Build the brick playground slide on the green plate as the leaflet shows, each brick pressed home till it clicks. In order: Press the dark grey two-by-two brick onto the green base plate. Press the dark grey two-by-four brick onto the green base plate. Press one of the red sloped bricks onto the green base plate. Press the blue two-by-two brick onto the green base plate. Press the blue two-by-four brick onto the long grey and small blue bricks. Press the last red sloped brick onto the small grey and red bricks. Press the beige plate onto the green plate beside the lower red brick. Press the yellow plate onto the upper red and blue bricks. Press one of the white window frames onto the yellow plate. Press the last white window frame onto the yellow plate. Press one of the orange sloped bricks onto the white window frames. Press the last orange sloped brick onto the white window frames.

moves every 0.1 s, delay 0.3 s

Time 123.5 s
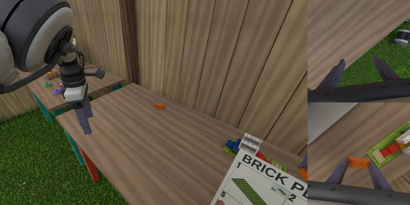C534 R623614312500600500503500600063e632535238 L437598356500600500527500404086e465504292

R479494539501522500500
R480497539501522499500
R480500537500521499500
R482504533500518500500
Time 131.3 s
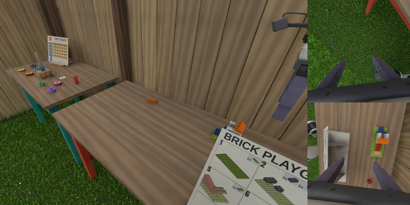C534 R588562330500600500569500572091e613510261 L349598323500600500595500530086e416511297

B500500451
B500500446
B500500442
B500500438
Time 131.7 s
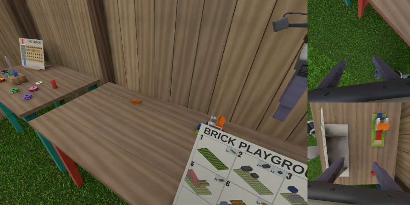C534 R588562329500600500569500572091e613510260 L349598324500600500595500530086e416511297

B500500435
L501500501 B500500432
R501500499 B500500428
R501500499500501500500 B500500425
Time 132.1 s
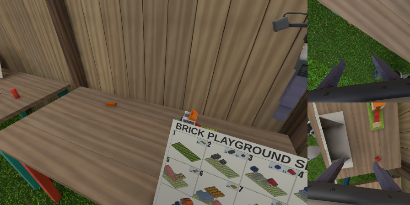C534 R588562329500600500569500572091e613510260 L349598324500600500595500530086e416511297

B500500423
B500500421
B500500419
B500500417
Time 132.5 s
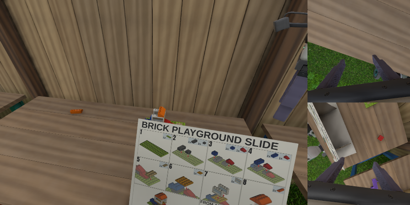C534 R588562329500600500569500572091e613510260 L349598324500600499595500530086e417511297

B500500416
B500500415
B500500414
B500500414
